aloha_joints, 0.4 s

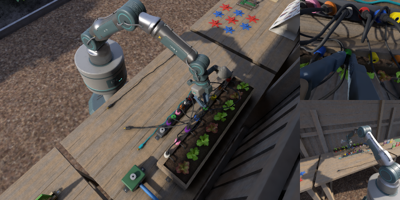R joints -14 43 70 -4 43 20, 777 179 114, 40 5 -92, 4 100 7, 13. Torso joints 65. Base. Camera 944 -373 987, -38 34 -86, 68 73 -1
[-0.251, 0.757, 1.230, -0.075, 0.745, 0.353, 0.14, 0.065, 0.000, 0.000, 0.000]

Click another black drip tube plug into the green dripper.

[-0.249, 0.750, 1.238, -0.068, 0.733, 0.347, 0.31, 0.066, 0.000, 0.000, 0.000]
